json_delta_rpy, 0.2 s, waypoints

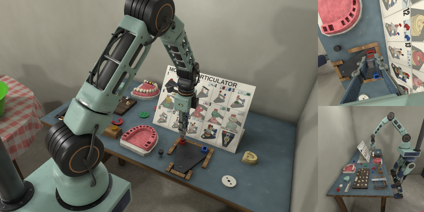R 511 -93 936, 1 -1 -100, 100 1 1, 21. Base. Camera -239 -367 1586, 73 39 -56, 47 -88 1

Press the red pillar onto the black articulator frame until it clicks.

{"arm": {"position": {"x": 0.0, "y": 0.0, "z": -5.0}, "rotation": {"roll": -0.1, "pitch": 0.0, "yaw": 0.1}, "grip": 0.09}}
